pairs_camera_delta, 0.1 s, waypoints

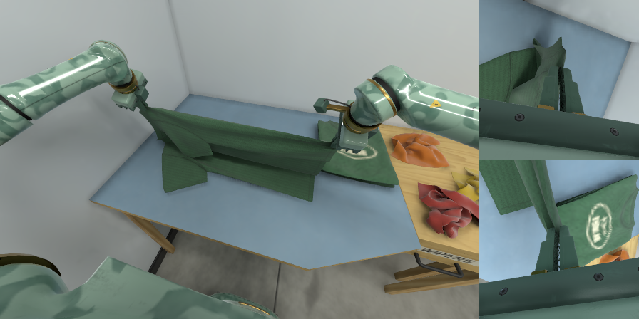R 273 -47 499, 13 30 95, 25 -93 26, 4. L -340 -189 622, -13 21 97, 26 -94 24, 5. Base. Head 17 49. Camera 1388, 0 -66 -75

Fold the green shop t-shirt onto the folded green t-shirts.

R: position x=-5 y=+24 z=+1 rotation rx=+0.7 ry=+0.5 rz=-0.4 grip=-4 | L: position x=-5 y=+23 z=+2 rotation rx=-0.4 ry=+0.1 rz=+0.2 grip=-5 | base forward=+0 left=+0 turn_left=+0.0
